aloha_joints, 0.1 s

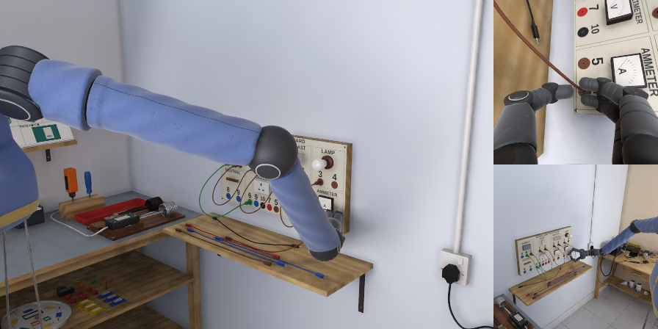R joints 50 69 -102 64 38 12 108, 859 -789 924, 95 18 -24, 28 -19 94, 9, tips 0 -15 159, 15 14 161, -15 20 161. Torso joints 887. Base. Camera -832 -1059 1577, 92 31 -24, 32 -95 -1
[0.878, 1.209, -1.777, 1.113, 0.659, 0.217, 1.885, 0.06, 0.000, -0.015, 0.159, 0.015, 0.014, 0.161, -0.015, 0.020, 0.161, 0.887, 0.000, 0.000, 0.000]

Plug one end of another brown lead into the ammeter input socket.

[0.877, 1.209, -1.777, 1.113, 0.659, 0.218, 1.885, 0.04, 0.000, -0.011, 0.159, 0.015, 0.015, 0.160, -0.015, 0.018, 0.160, 0.887, 0.000, 0.000, 0.000]
